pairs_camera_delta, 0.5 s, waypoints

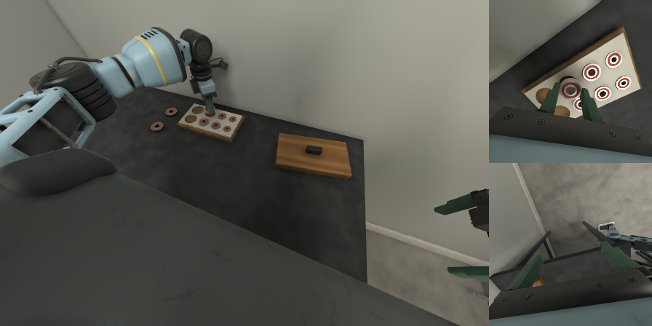R 407 147 320, 0 55 83, -39 77 -51, 110. L -138 -221 642, 0 54 84, 42 76 -50, 39. Base. Head 23 57. Camera 1258, 0 -54 -84

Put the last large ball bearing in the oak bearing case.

R: position x=+0 y=+0 z=+0 | L: position x=-4 y=+1 z=+6 rotation rx=+0.1 ry=-0.1 rz=+0.1 grip=-5 | base forward=+0 left=+0 turn_left=+0.0
